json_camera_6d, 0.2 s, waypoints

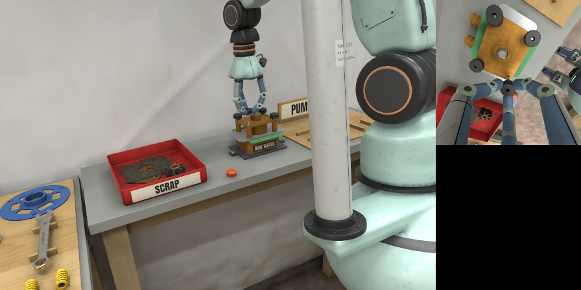R 85 -103 933, 9 92 38, 36 32 -87, 19, tips 0 -18 146, 14 8 146, -15 9 146. Base. Camera 408, -9 -92 -38
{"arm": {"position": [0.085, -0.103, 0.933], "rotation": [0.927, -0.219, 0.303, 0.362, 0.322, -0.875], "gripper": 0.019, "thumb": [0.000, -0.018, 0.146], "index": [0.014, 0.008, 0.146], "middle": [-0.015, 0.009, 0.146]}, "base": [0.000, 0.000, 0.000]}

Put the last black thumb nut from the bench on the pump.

{"arm": {"position": [0.086, -0.091, 0.938], "rotation": [0.924, -0.223, 0.310, 0.370, 0.322, -0.872], "gripper": 0.005, "thumb": [0.000, 0.000, 0.137], "index": [-0.008, -0.004, 0.131], "middle": [0.007, -0.004, 0.132]}, "base": [0.000, 0.000, 0.000]}
